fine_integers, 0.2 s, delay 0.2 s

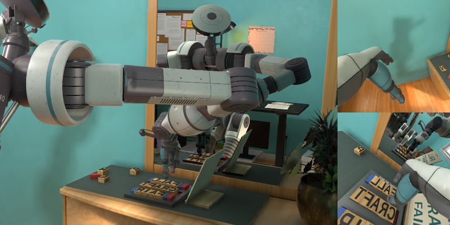R 678 -341 97, 1 -1 -100, 99 -11 1, 33, tips 21 21 153, 21 95 155, 9 54 92. L 702 304 485, 0 0 -100, -100 0 0, 119, tips 22 14 152, 30 -130 154, 6 -130 154. Camera -969 -748 649, 95 24 -17, 25 -97 3
67832,-34090,9698,23362,20822,33,3343,2135,2078,15319,2147,9501,15492,873,5421,9210,70211,30404,48548,22188,-22211,-3,11900,2156,1355,15194,2991,-12967,15357,582,-13018,15446

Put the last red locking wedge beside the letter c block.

68522,-24005,9651,21685,22620,9,3338,2147,2091,15321,2107,9464,15484,873,5415,9294,70256,30384,48486,22174,-22214,1,11900,2156,1354,15195,2991,-12967,15357,582,-13018,15446
